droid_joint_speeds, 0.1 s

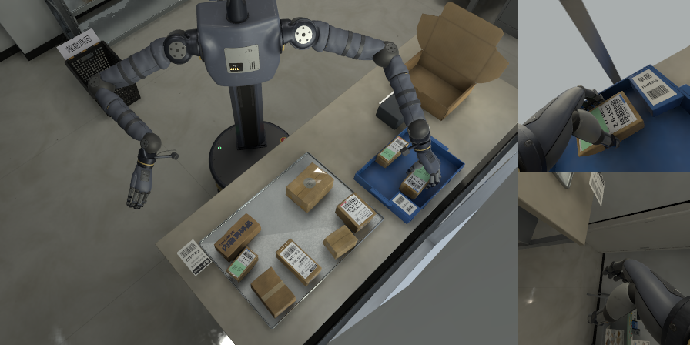R joints 31 74 -48 117 20 -72 34, 498 -453 124, 4 -59 -80, 100 8 0, 83, tips 15 -3 124, 21 95 126, 4 96 125, -12 96 122, -28 97 106. L joints 36 74 -50 69 64 -38 43, 542 635 63, 9 -11 -99, -79 -62 0, 71, tips 16 -2 126, 21 -88 126, 4 -88 125, -13 -87 122, -27 -88 109. Torso joints 704. Base. Camera 1169 -5 1426, -48 1 -88, 11 99 -4

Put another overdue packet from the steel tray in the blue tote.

[0.01, -0.01, 0.00, 0.00, 0.00, -0.01, -0.01, 0.14, 0.000, 0.000, 0.000, 0.000, 0.000, 0.000, 0.000, 0.000, 0.000, 0.000, 0.000, 0.000, 0.000, 0.000, 0.000, 0.12, 0.16, 0.10, 0.14, 0.14, -0.25, -0.12, 0.41, 0.000, 0.000, 0.000, 0.000, 0.000, 0.000, 0.000, 0.000, 0.000, 0.000, 0.000, 0.000, 0.001, -0.019, 0.002, 0.000, 0.000, 0.000, 0.00]
